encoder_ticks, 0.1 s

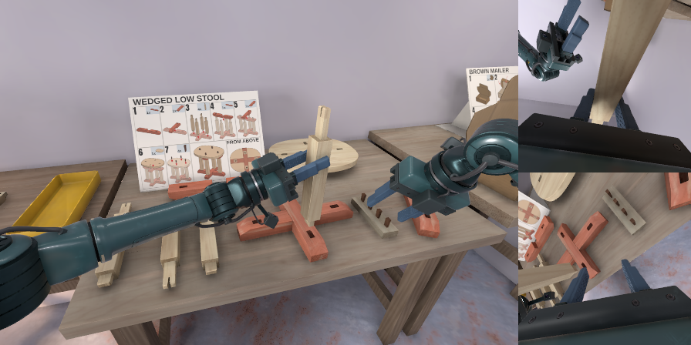R joints 24 81 -13 120 -98 74 -118, 446 -359 148, 49 17 -85, -39 -83 -39, 60. L joints 77 4 -92 67 -139 -32 -139, 521 -227 239, 10 -95 30, 100 10 -2, 36. Torso joints 256. Base. Camera 118 -20 468, 84 -19 -51, -22 -98 0
2326,2974,1903,3414,934,2886,707,60,2925,2091,1000,2809,464,1684,470,36,256,0,0,2048

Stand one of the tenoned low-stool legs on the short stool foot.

2324,2976,1904,3414,935,2884,706,60,2904,2066,985,2760,448,1629,471,0,256,0,0,2048
